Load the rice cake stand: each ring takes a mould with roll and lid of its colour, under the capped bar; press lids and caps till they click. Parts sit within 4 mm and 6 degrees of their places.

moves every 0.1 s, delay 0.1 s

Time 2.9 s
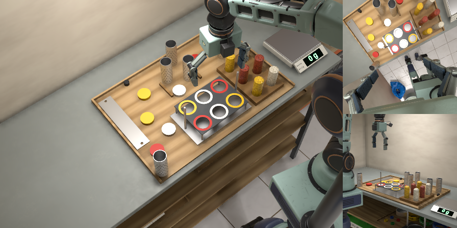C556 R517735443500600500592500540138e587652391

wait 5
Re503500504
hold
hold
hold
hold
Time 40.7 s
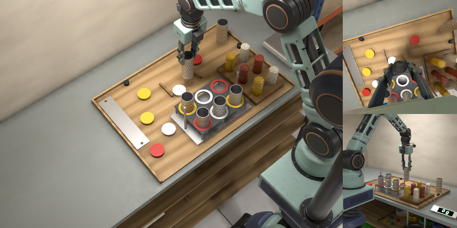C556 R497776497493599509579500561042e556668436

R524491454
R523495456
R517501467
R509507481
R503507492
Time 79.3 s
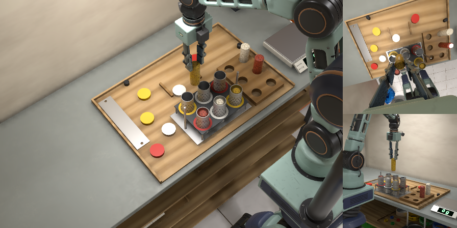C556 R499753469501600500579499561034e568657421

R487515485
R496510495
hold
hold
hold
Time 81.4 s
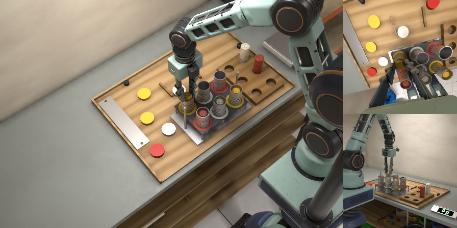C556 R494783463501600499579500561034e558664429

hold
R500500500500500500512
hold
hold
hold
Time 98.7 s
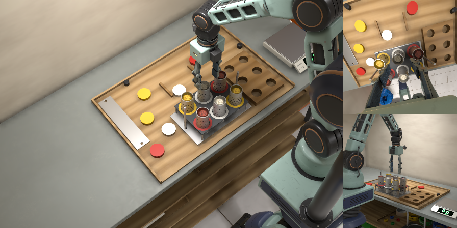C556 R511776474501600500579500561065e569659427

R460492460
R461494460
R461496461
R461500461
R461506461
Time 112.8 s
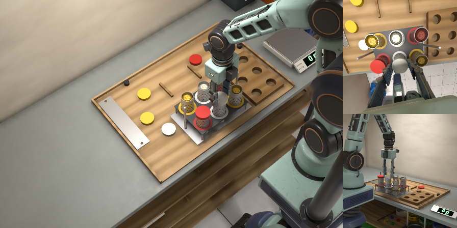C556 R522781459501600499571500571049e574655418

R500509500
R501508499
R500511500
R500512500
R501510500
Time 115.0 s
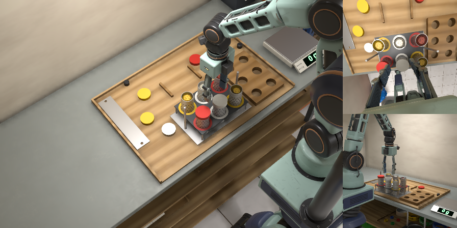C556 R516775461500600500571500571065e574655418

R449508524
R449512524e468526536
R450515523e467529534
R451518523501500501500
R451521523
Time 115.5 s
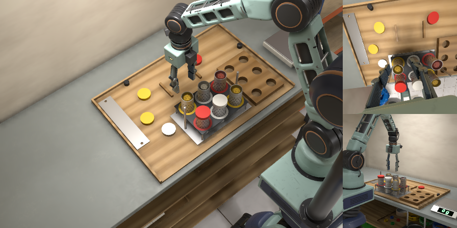C556 R489778473501600499571500571065e557667436

R451523522
R453526522
R456528521
R460534519
R466539516
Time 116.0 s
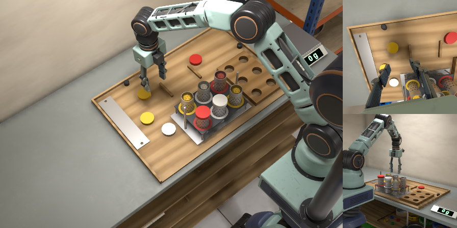C556 R463790484501600499571500571065e536690447

R479535511
R490525505
R497513502
hold
hold
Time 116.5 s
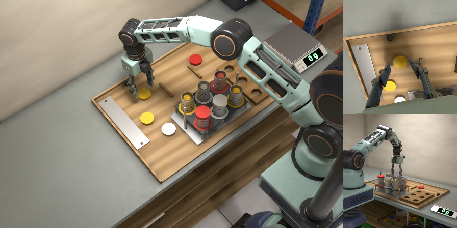C556 R453806488501600499571500571065e527707450

hold
R500505500
R501510500
R501513500
R501512500
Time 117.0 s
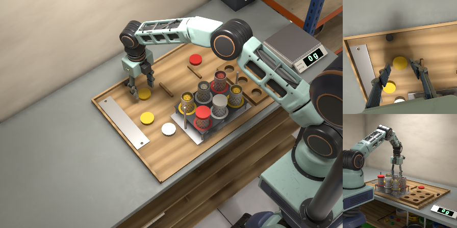C556 R453807488500600500571500571065e527707450

R500510500
R500507500
R500504500
hold
hold
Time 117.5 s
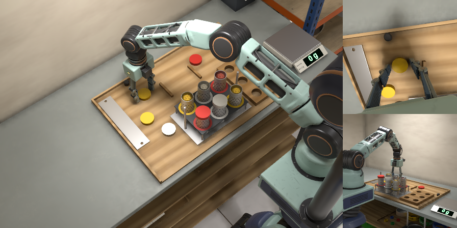C556 R454812488500600500571500571065e526709451

R500500500500500500472
hold
hold
hold
hold
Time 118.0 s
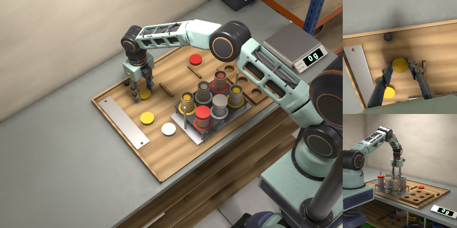C556 R454813489500600500571500571050e526709451

hold
hold
hold
R501491500
R502480499
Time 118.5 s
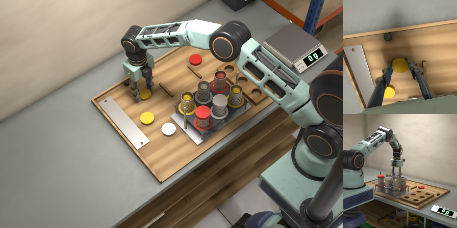C556 R454812488500600500571500571049e526709451

R508466498
R516457496
R527456494
R536461492e533456494
R542468489
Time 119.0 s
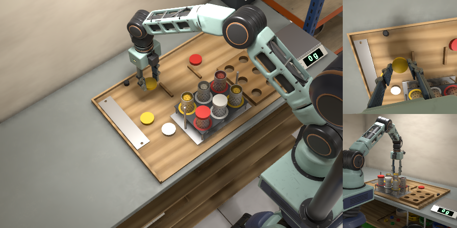C556 R461795487500600500571500571049e534694448

R546473488
R549478487
R551482488
R553486488
R552488487
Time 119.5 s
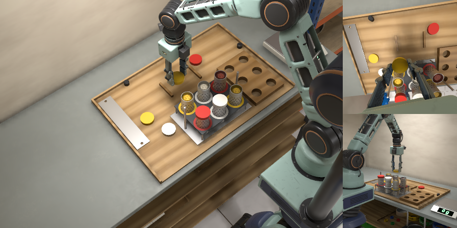C556 R486781481499600501571500571049e555671441

R553491487
R554492486
R553494487
R553495487499500499500
R552500487
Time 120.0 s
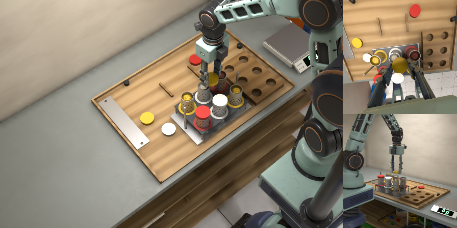C556 R515776475499600501571500571049e572658427

R548505488
R534510492
R519512496
R507509499
hold
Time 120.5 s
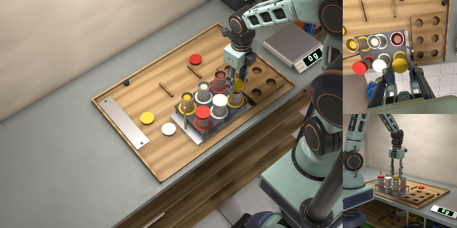C556 R537779470500600500571500571049e580654417

hold
hold
R499502500
R499505500
R500510500
R500513500
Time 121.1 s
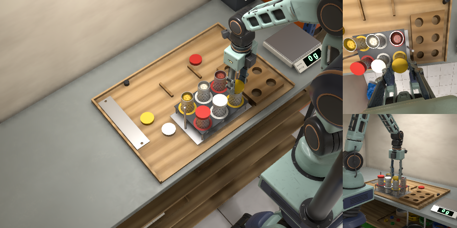C556 R537781470500600500571500571049e580654418

R500512499
R500509499
R500508500
R500511500
hold
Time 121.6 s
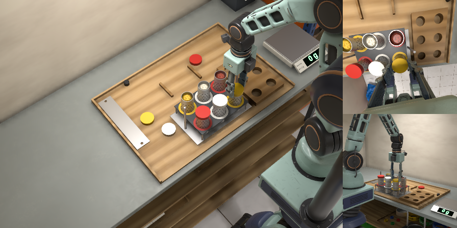C556 R537785470500600500571500571049e579655421

hold
R500505499
R500502499
R500501499
hold
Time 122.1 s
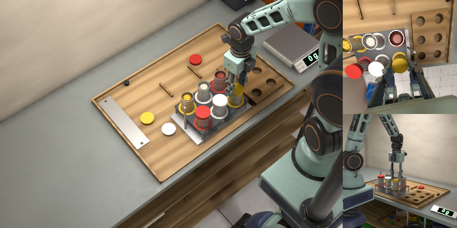C556 R537785470500600500571500571049e579655421

hold
R500501500499500500510
R500500500
hold
hold
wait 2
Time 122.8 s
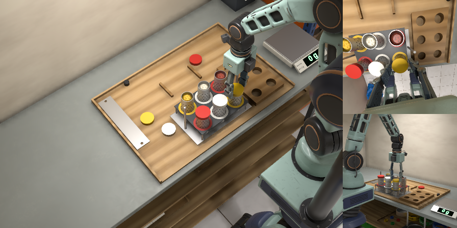C556 R537785470500600499571500571059e579655421

R500491500
R497483499500499500505
R484479498500497500500
R468481497500494500500
R455486496500490499500
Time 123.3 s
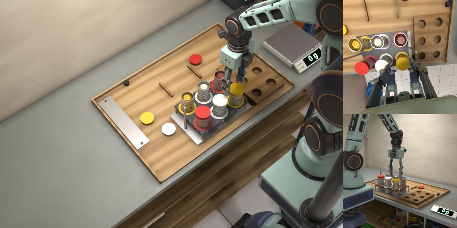C556 R534779470500600500569500572064e579654418

R448492495500487500500
R445496495500486500500
R444498495500486501500
R444499495500486501500e477515523
R444501495500486501500
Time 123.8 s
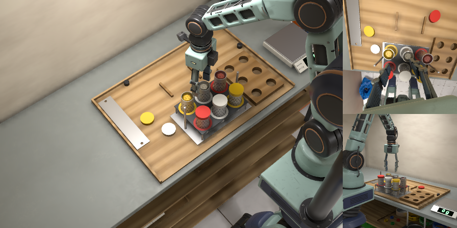C556 R503774466501600500548500588064e569659426

R445504495500486501500
R445508495500485501500
R446514495501485501500
R449521495501486501500
R455530495500487501500
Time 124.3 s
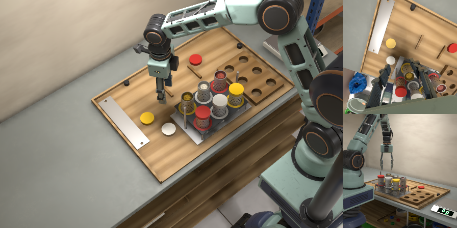C556 R473779462501600500523500597064e552671437

R462538496500486501500
R472545498500487501500
R482546499501490502500
R492538500501494502500
R498526500
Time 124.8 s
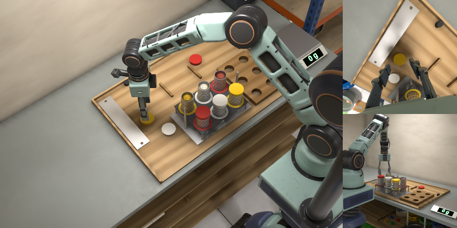C556 R457801460501600500501500600064e534688443

R500513501
R500504500
hold
hold
R501505500
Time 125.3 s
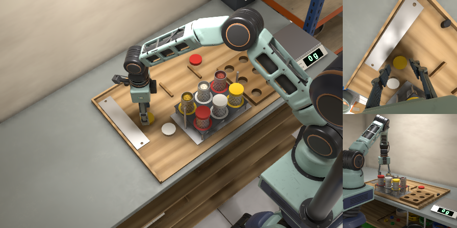C556 R457806460500600500500500600064e532692444

R501510500
R501513500
R500512500
R500510500
R500507501
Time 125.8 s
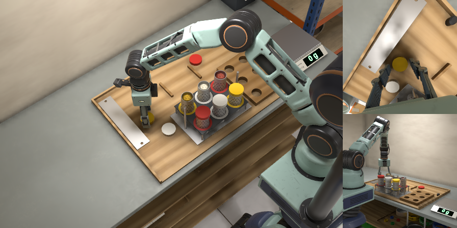C556 R457811460500600500500500600064e531694445

R500504501
R500501500
hold
R500499500500500500472
R500500500
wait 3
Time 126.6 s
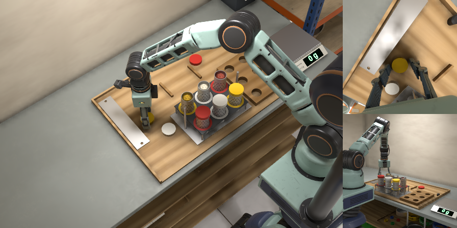C556 R457812460500600500500500600064e530695445

hold
hold
hold
hold
hold
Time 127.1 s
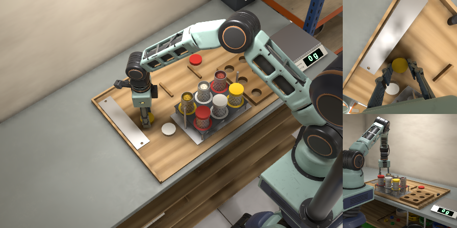C556 R457812460500600500500500600049e530695445

hold
hold
R500492500
R501483500500502500500
R503472500500508500500
R505465500500513500500e512482495
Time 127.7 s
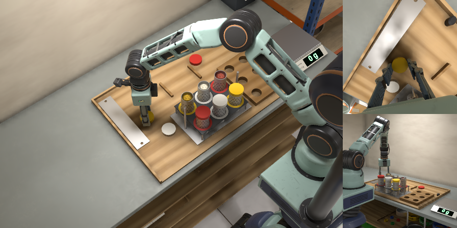C556 R458809460500600500501500600049e531693445

R509462501500516499500
R513464501499517499500
R518466501499517500500
R523468501500517500500
R528474502500517499500
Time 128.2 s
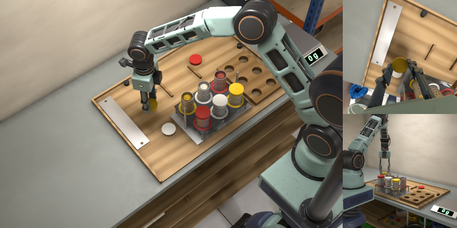C556 R463790461500600500530500595049e540680440

R532479502499517499500
R536484503499518499500
R537488502500517499500
R538492502500516499500
R537496502500515499500
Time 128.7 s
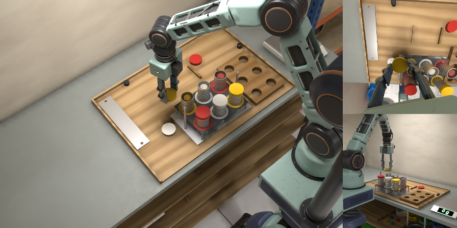C556 R481779462500600500559500581049e554668433

R529502502500510500500
R518507501
R508506501
R502502500499500499500
R500500500
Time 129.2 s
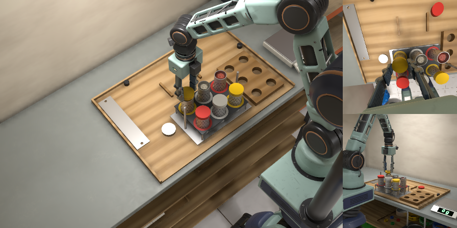C556 R494779463500600500570500571049e561663429

hold
hold
R500502500
R500505501
R500510501
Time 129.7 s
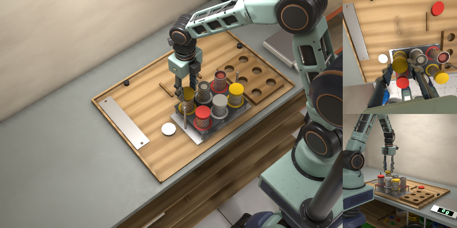C556 R494780463500600499571500571049e561663430

R499513500
R500512499
R500510500
R500508500
R500511500500500500500
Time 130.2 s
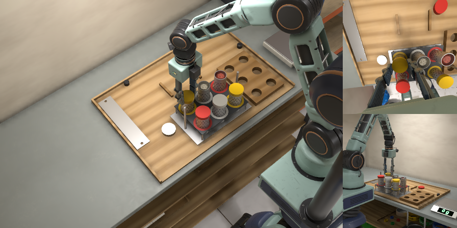C556 R494785464500600500571500571049e559665432

hold
hold
R500506500
R500502500
R500501500
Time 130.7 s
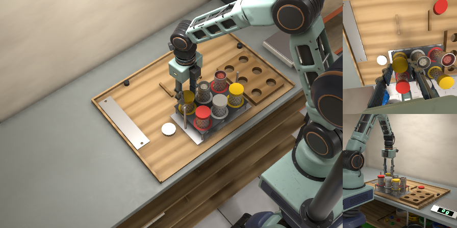C556 R494785464500600500571500571049e559665432

hold
hold
R500501499500500500510
hold
hold
R500500500
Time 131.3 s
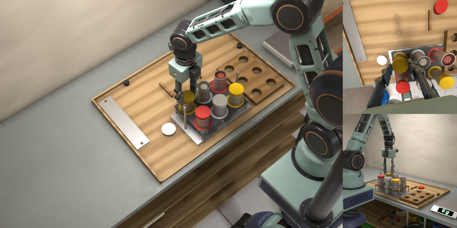C556 R494785463500600500571500571057e559665431

hold
hold
R500490500
R499481499500498500506
R496477496500492500500
R491478492500486500500
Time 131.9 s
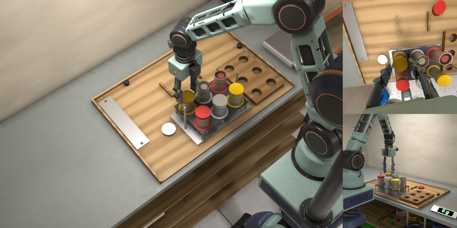C556 R494782463500600500570500571059e560663430

R486486488500482500500
R482496485500481500500
R480503484500481500500
R481507484500481500500
R482509485500481500500
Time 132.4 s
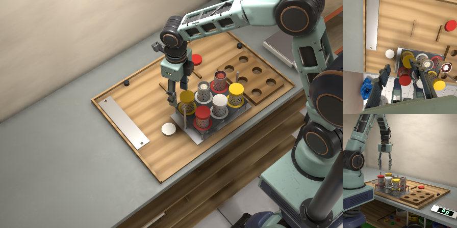C556 R486775456500600500544500590065e559663429

R484511486500481500500
R487516489500481500500
R490521492500482500500e491510513
R494523495500482500500e492511514
R496525496499481501500e492511512
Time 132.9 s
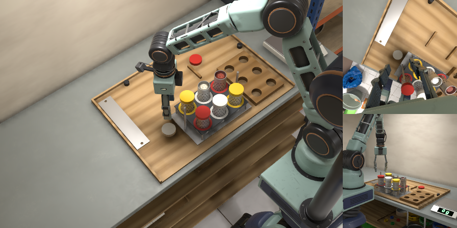C556 R479783449501600500509500600065e552668433

R497525497499481501500e492511511
R498525498500481500500e492511512
R499525499500481500500
R499526499500482501500
R499524500500488501500
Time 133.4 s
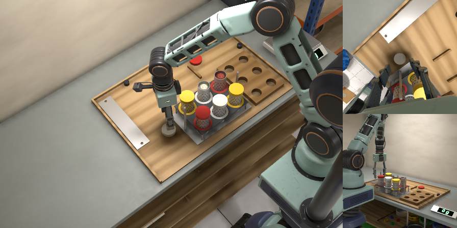C556 R477797448501600500473500596065e548675440

R500520500500494500500
R500512500
R500504500
hold
hold
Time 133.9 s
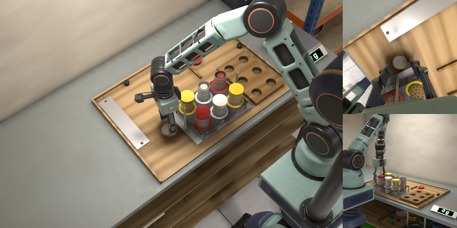C556 R477805448500600500461500592065e544679443

R500505500
R501510499
R501513499
R500513500
R500511501
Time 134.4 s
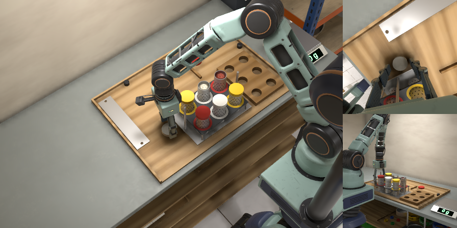C556 R477809448500600500461500592065e543680443

R500508500
hold
R500501500
hold
R500500500500500500472
hold
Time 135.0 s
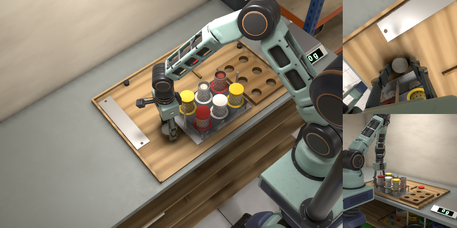C556 R477813448500600500461500592065e541682444

hold
hold
hold
hold
hold
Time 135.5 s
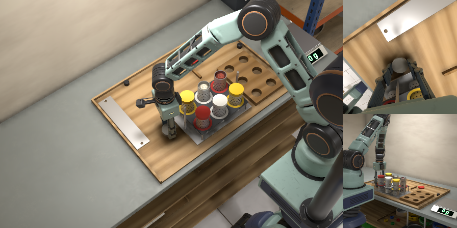C556 R477813448500600500461500592049e541682444

hold
R500491500
R500479500500502500500
R501463501500508500500
R502452502500514500500
